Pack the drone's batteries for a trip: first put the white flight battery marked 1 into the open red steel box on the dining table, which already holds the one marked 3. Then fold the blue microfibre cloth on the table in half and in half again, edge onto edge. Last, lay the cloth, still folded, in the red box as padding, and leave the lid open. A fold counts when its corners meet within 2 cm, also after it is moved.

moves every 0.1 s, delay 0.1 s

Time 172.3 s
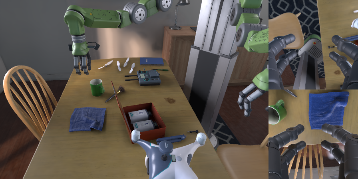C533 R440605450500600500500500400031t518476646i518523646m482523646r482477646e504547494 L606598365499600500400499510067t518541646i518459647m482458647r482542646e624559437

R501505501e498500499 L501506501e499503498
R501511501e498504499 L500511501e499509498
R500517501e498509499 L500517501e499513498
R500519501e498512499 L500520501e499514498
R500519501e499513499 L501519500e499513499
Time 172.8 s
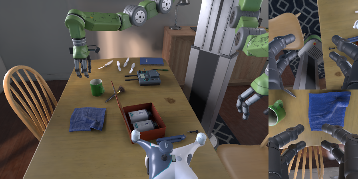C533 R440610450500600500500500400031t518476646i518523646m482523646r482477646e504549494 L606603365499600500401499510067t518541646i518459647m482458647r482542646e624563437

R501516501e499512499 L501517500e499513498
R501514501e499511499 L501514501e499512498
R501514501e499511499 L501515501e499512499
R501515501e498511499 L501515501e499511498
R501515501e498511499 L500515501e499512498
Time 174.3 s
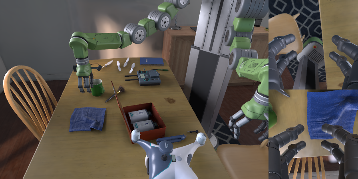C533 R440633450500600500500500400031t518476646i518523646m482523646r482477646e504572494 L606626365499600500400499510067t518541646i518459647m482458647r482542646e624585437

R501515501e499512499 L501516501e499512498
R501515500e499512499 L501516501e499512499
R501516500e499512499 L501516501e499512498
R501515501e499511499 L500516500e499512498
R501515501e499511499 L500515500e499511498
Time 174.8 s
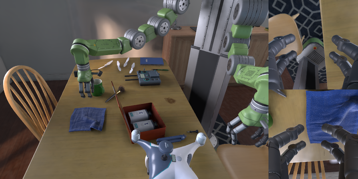C533 R440641450500600500500500400031t518476646i518523646m482523646r482477646e504580494 L606634365499600500400499510067t518541646i518459647m482458647r482542646e624593437

R500514501e498511499 L500514501e499511498
R500515501e498512499 L501516501e499513499
R501515501e499512499 L501516501e499513498
R501515501e499511499 L501515501e499511498
R501514500e499510499 L500514501e499510498
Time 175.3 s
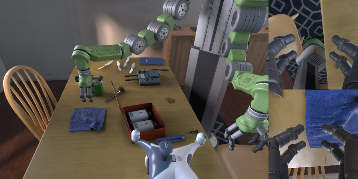C533 R440648451500600500500500400031t518476646i518523646m482523646r482477646e504587494 L606642365499600500401499510067t518541646i518459647m482458647r482542646e624601437

R500513501e498510499 L500514501e499510498
R501514501e499511499 L500514500e499511498
R500514501e499511499 L501514500e499511498
R501514500e499511499 L501514501e499511498
R501512500e499510499 L501513501e499510498
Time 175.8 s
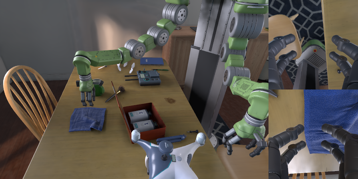C533 R440655451500600500500500400031t518476646i518523646m482523646r482477646e504594494 L606648364499600500401499510067t518541646i518459647m482458647r482542646e624608437

R501508501e499508499 L500508501e499507498
Re498503499 Le499502498
hold
hold
hold
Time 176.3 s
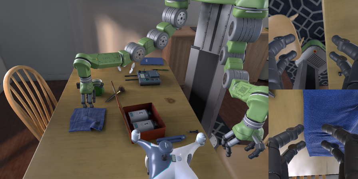C533 R440657451500600500500500400031t518476646i518523646m482523646r482477646e504599494 L606651365499600500400499510067t518541646i518459647m482458647r482542646e624612436

hold
R500507500
R499514499
R499519499499501500500
R499518499
R499515500
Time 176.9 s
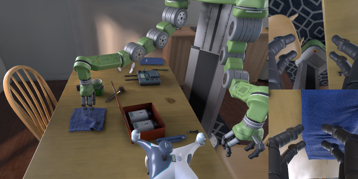C533 R439662450500600500500500400031t518476646i518524646m482524646r482477646e503599493 L606651365499600500400499510067t518541646i518459647m482458647r482542646e624611436

R499512500
R500510500
R501507500
R501505501
hold
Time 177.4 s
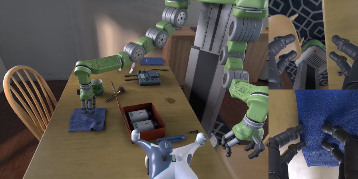C533 R439667450500600499499499400031t518476646i518523646m482523646r482476646e503599493 L606651365499600500401499510067t518541646i518459647m482458647r482542646e624611436

hold
Rt500502500i500498500m500498500r500502500
Rt500505500i500496500m500496500r500504500
hold
Rt500505500i500496500m500496500r500504500
Rt500505500i500496500m500496500r500504500
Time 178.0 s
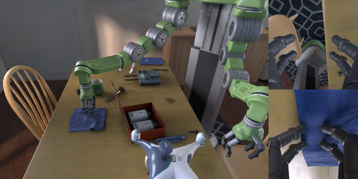C533 R439667450500600499499499400025t518480646i518521646m482521646r482479646e502599493 L606651365499600500401499510067t518541646i518459647m482458647r482542646e624612436

Ri500496500m500496500
Rt500504500i500496500m500496500r500504500
Rt500504500i500496500m500496500
Rt500504500i500496500m500496500r500504500
Rt500504500i500496500m500496500
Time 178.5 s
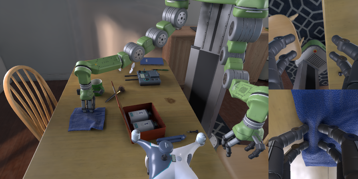C533 R439667450500600499499499400014t518486646i518516646m482516646r482484646e502599493 L606651365499600500401499510067t518541646i518459647m482458647r482542646e624612436

Rt500504500i500496500m500496500r500503500
Rt500504500i500496500m500496500r500503500
Rt500504500i500496500m500496500r500503500
Rt500505500i500496500m500496500r500503501
Rt500505500i500495500m500496500r500503501
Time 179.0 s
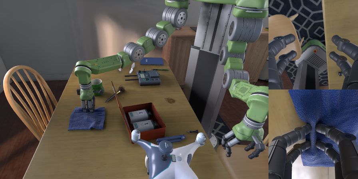C533 R439667450500600499499499400005t518491647i518512646m482511646r482488646e502599493 L606651365499600500401499510067t518541646i518459647m482458647r482542646e624612436

Rt500501500m500495500r500504500
Ri500499499m500495500r500505500
Ri500499499m500494500r500506500
Rm500493499r500507499
Rt500507497i500490497m500490496r500510496
Rt500519490i500474487m500474484r500526485
Rt500528483i500462475m500461472r500539473 L500501500
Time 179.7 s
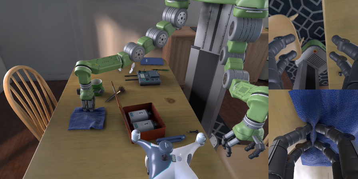C533 R439667449499600499499499400002t518492647i518510647m482508648r482490648e503599493 L606651365499600500401499510067t518541646i518459647m482458647r482542646e624612436

Rt500530480i500460471m500458468r500542469
hold
Ri500460472r500541470
hold
L500501501
hold
R502502501 L500498501
R502497501e500492499 L500493501e499490499
R502491501e500484499 L500488501e499484499
R501483501e500478499 L501482501e499478499
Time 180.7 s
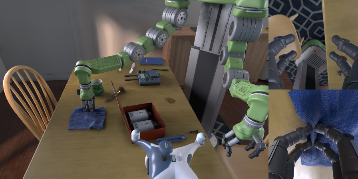C533 R439666449500600500499500400000t518493646i518509646m482508647r482491647e503598493 L606650365499600500401499510067t518541646i518459647m482458647r482542646e624610436

R501477502e500477499 L501478501e499475498
R501473501e500476499 L501475501e499473498
R501475501e499475499 L501476501e499473498
R500478501e499474499 L501478500e499474498
R500479501e499474499 L500479500e499475498
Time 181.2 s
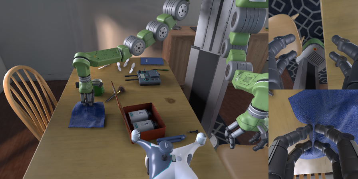C533 R439655450500600499499499400000t518493646i518509646m482508647r482491647e503588493 L606638365499600500401499510067t518541646i518459647m482458647r482542646e624599436

R501478501e499475499 L500479501e499476498
R501478501e499475499 L500479501e499475499
R501478501e499474499 L501478501e499474499
R500477501e499473498 L501478501e499474498
R501477500e499474498 L501478500e499474498
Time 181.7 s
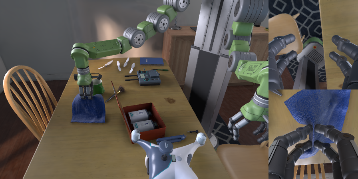C533 R439643450500600499499499400000t518493646i518509646m482508647r482491647e503576493 L606626365499600500401499510067t518541646i518459647m482458647r482542646e624587436

R501478501e499475499 L500479501e499475498
R501478501e499475499 L500478501e499475498
R500478501e499474499 L501479501e499475498
R500479501e499474498 L501480501e499475498
R501479501e499475499 L501479501e499476498
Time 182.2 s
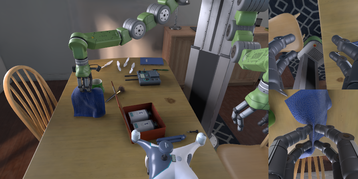C533 R439631450500600499499499400000t518493646i518509646m482508647r482491647e503565493 L606614365499600500401499510067t518541646i518459647m482458647r482542646e624576436

R501479501e499475499 L500479501e499476498
R501479501e499475499 L500479500e499475498
R501478501e499474498 L500480501e499475498
R501480501e499474498 L501480501e499476499
R501484501e499474498 L501484501e499479499
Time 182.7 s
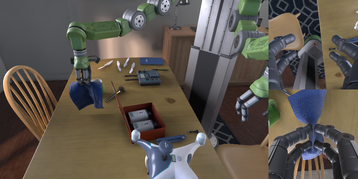C533 R439620450500600499499499400000t518493646i518509646m482508647r482491647e503553493 L606603365499600500401499510067t518541646i518459647m482458647r482542646e624565436

R501490501e499481498 L501491501e499485499
L501497501
hold
L500500500
R500499500
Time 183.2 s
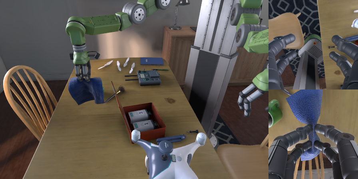C533 R439616450500600500499500400000t518493646i518509646m482508647r482491647e503547493 L606599365499600500400499510067t518541646i518459647m482458647r482542646e624559437

hold
hold
hold
hold
hold
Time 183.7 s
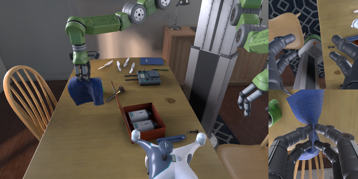C533 R439616450500600499499499400000t518493646i518509646m482508647r482491647e503547493 L606599364499600500400499510067t518541646i518459647m482458647r482542646e624559436

hold
hold
hold
hold
hold
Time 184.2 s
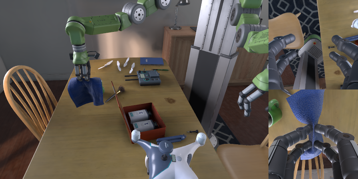C533 R439616450500600500499500400000t518493646i518509646m482508647r482491647e503547493 L606599364499600500400499510067t518541646i518459647m482458647r482542646e624559436

hold
hold
hold
hold
hold
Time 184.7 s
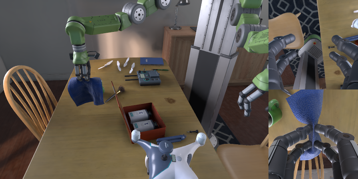C533 R439616450500600499499499400000t518493646i518509646m482508647r482491647e503547493 L606599364499600500400499510067t518541646i518459647m482458647r482542646e624559436

hold
hold
hold
hold
hold
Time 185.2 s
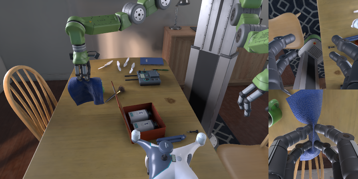C533 R439616450500600499499499400000t518493646i518509646m482508647r482491647e503547493 L606599364499600500400499510067t518541646i518459647m482458647r482542646e624559436

hold
hold
hold
hold
hold
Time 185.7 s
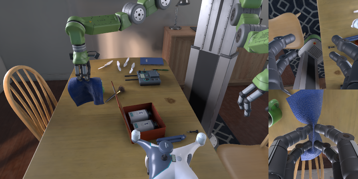C533 R439616450500600499499499400000t518493646i518509646m482508647r482491647e503547493 L606599364499600500400499510067t518541646i518459647m482458647r482542646e624559436

hold
hold
hold
hold
hold
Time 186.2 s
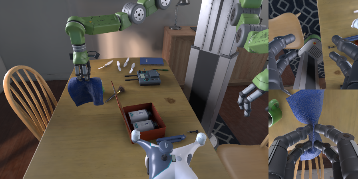C533 R439616450500600499499499400000t518493646i518509646m482508647r482491647e503547493 L606599364499600500400499510067t518541646i518459647m482458647r482542646e624559436

hold
hold
hold
hold
hold
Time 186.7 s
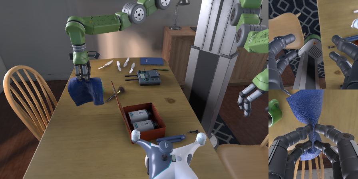C533 R439616450500600499499499400000t518493646i518509646m482508647r482491647e503547493 L606599364499600500400499510067t518541646i518459647m482458647r482542646e624559436

hold
R507499506
R514497511
R523495517
R530492521
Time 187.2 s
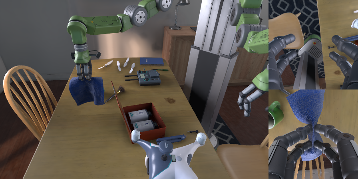C533 R441615451500600499499499400000t518493646i518509646m482508647r482491647e506551495 L606599364499600500401499510067t518541646i518459647m482458647r482542646e624559436

R537491525
R540490526
R542491524
R544493520
R548494515
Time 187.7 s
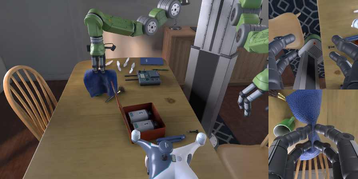C533 R459610463499600499499499400000t518493646i518509646m482508647r482491647e522566506 L606598365499600500400499510067t518541646i518459647m482458647r482542646e624559436

R551495509501499499500
R552496503
R552497498501499499500
R553498494501499499500
R553498492501498499500
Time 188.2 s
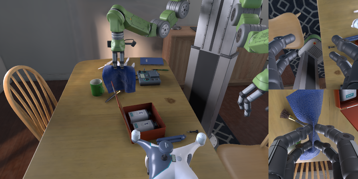C533 R485606466499600499500499400000t518493646i518509646m482508647r482491647e540571514 L606599364499600500400499510067t518541646i518459647m482458647r482542646e624559436

R553499492
R553499492500498499500
R553499492
R553499493501498499500
R553499492
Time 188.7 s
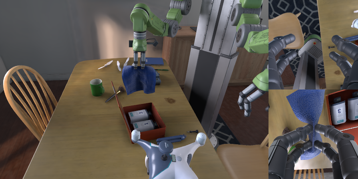C533 R511605462499600499503500400000t518493646i518509646m482508647r482491647e554572521 L606599364499600500401499510067t518541646i518459647m482458647r482542646e624559436

R553500492
R551503490500499500500
R550506488500498500500
R545511486
R541516484
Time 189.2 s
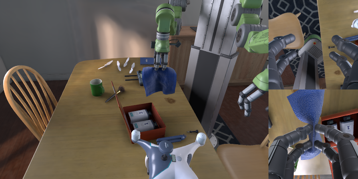C533 R538604457498600501505501400000t518493646i518509646m482508647r482491647e561571525 L606599364499600500400499510067t518541646i518459647m482458647r482542646e624559436

R536521482500499499500
R532524481
R526528486499499499500
R520530494499499499500
R511530504
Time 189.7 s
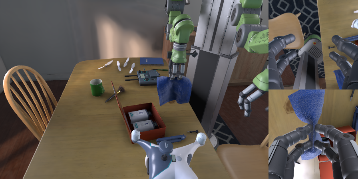C533 R555615448499600501507501400000t518493646i518509646m482508647r482491647e562579520 L606599364499600500401499510067t518541646i518459647m482458647r482542646e624559436

R504530512
R500528519
R498526522 L500500502
R498523523
R498521524
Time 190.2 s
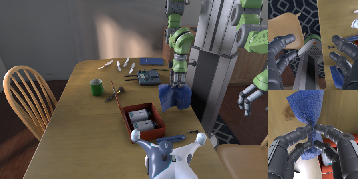C533 R558629454500600501507501400000t518493646i518509646m482508647r482491647e563586528 L606599364499600500401499510067t518541646i518459647m482458647r482542646e624559436

R498520525
R498521525
R498521525
R498520525
R498519525
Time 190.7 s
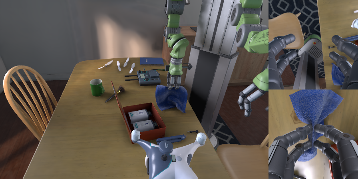C533 R557639466500600500508500400000t518493646i518509646m482508647r482491647e564588541 L606599364499600500400499510067t518541646i518459647m482458647r482542646e624559436

R498519524
R499518523
R499518524
R498518524
R498518523
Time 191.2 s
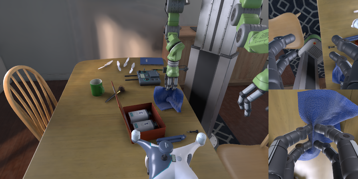C533 R556648477500600501508501400000t518493646i518509646m482508647r482491647e566587554 L606598364499600500401499510067t518541646i518459647m482458647r482542646e624559436

R499518523
R499518524
R498518524
R498517523
R499515519
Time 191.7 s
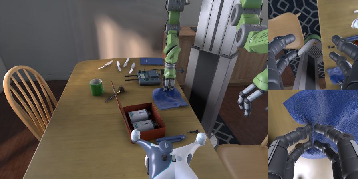C533 R555656489500600501507501400000t518493646i518509646m482508647r482491647e569584564 L606598365499600500400499510067t518541646i518459647m482458647r482542646e624559436

R500511515
R500507509
hold
hold
hold
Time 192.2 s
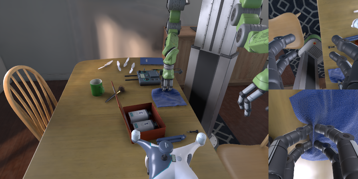C533 R555661495500600500507500400000t518493646i518509646m482508647r482491647e571583568 L606598365499600500400499510067t518541646i518459647m482458647r482542646e624559436

hold
hold
R499501500
hold
Re501488499
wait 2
R501499498503499500500
R502497494506498501500
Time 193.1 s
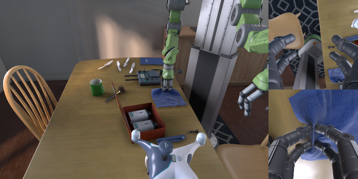C533 R554661495500600500507500400000t518493646i518509646m482508647r482491647e571583568 L606598365499600500400499510067t518541646i518459647m482458647r482542646e624559436

R503494489510497501500
R504492485514496502500
R505490481516495502500
R506489480517495502500
R506492480518495502500
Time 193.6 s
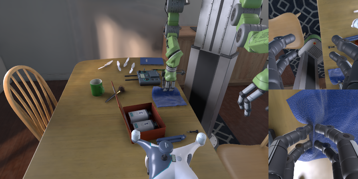C533 R556657490496598519513519403000t518493646i518509646m482507647r482491647e566587554 L606598365499600500400499510067t518541646i518459647m482458647r482542646e624559436

R506495481518496503500m500459469
R505500482516497503500
R505504483514498502500
R504508484513499502500
R504511485512499502500m500459470
